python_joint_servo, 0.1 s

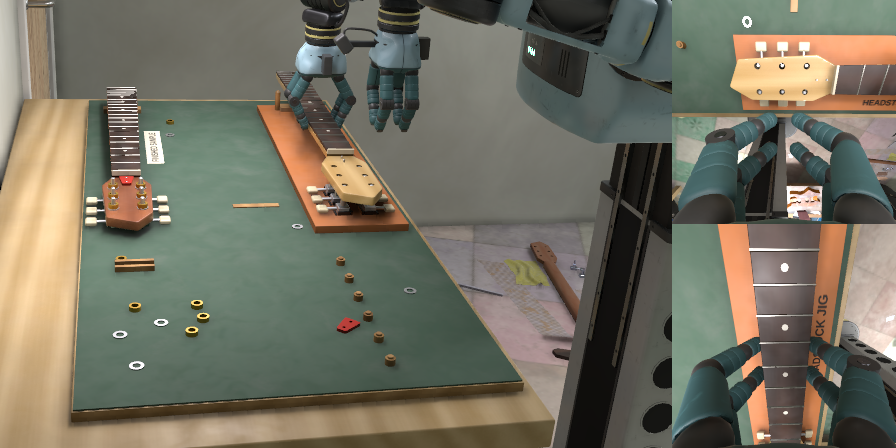R joints 72 86 -80 125 -96 85 40, 368 -342 80, -2 -2 -100, -100 1 2, 42, tips 19 -28 131, 19 30 131, -19 30 131, -19 -27 131. L joints 105 0 -96 101 -76 81 9, 317 -96 157, 0 0 -100, -1 -100 0, 14, tips 19 15 131, 19 -15 131, -19 -15 131, -19 15 131. Torso joints 719. Base. Camera 725 1205 574, -23 -89 -40, -97 22 7
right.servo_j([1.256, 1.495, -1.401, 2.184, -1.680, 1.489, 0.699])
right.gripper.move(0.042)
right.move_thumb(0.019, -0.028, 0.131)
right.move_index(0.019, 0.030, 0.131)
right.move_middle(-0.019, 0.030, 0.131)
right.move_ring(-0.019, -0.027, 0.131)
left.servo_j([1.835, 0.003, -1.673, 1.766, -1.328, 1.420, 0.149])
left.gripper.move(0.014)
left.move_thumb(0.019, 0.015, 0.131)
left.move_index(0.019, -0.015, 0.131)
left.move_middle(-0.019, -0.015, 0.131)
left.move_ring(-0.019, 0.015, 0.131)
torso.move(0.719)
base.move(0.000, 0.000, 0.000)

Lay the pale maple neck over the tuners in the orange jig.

right.servo_j([1.250, 1.492, -1.404, 2.184, -1.689, 1.484, 0.702])
right.gripper.move(0.027)
right.move_thumb(0.019, -0.007, 0.125)
right.move_index(0.019, -0.004, 0.118)
right.move_middle(-0.019, -0.004, 0.118)
right.move_ring(-0.019, 0.004, 0.118)
left.servo_j([1.835, 0.004, -1.673, 1.768, -1.328, 1.420, 0.150])
